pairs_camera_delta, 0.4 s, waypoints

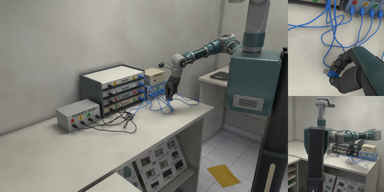R 153 14 1359, -2 98 -18, -26 17 95, 8, tips 15 35 124, 24 58 125, 6 58 124, -10 41 57, -21 41 52. Base. Camera 639, -1 -92 -38

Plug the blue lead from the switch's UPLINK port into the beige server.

position x=+24 y=-26 z=+34 rotation rx=-16.8 ry=+17.9 rz=+4.4 grip=-8 thumb thumb_x=+3 thumb_y=+19 thumb_z=-7 index index_x=-2 index_y=-10 index_z=-4 middle middle_x=+0 middle_y=-8 middle_z=-4 ring ring_x=+0 ring_y=+2 ring_z=-1 little little_x=+0 little_y=+0 little_z=+0 | base forward=+0 left=+0 turn_left=+0.0
